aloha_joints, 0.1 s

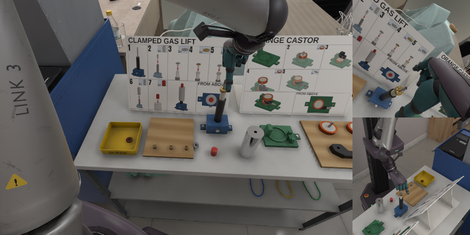R joints -10 31 -42 96 67 47 -82, 590 -117 258, 2 1 -100, 96 27 2, 70, tips 15 -12 123, 15 103 125, 6 43 76, -10 40 66, -22 39 59. Torso joints 673. Camera 111 -148 594, 61 25 -75, 34 -94 -3
[-0.168, 0.543, -0.729, 1.673, 1.174, 0.817, -1.430, 0.73, 0.015, -0.012, 0.123, 0.015, 0.103, 0.125, 0.006, 0.043, 0.076, -0.010, 0.040, 0.066, -0.022, 0.039, 0.059, 0.673]

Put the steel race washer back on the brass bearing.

[-0.169, 0.537, -0.730, 1.679, 1.171, 0.819, -1.428, 0.71, 0.016, -0.005, 0.123, 0.015, 0.099, 0.124, 0.007, 0.043, 0.075, -0.010, 0.040, 0.066, -0.021, 0.039, 0.059, 0.673]
